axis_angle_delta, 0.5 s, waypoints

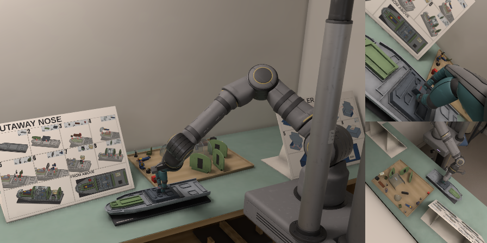R 378 361 64, 1 0 -100, 100 -3 1, 1, tips 13 30 104, 14 49 105, 6 38 53. Base. Camera -669 817 710, 84 -42 -34, -44 -90 2

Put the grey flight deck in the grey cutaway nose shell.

position: 0.0 0.0 -0.2; gripper: 0.9; thumb: 0.0 -0.6 0.0; index: 0.0 0.6 0.0; middle: 0.0 -0.1 0.1
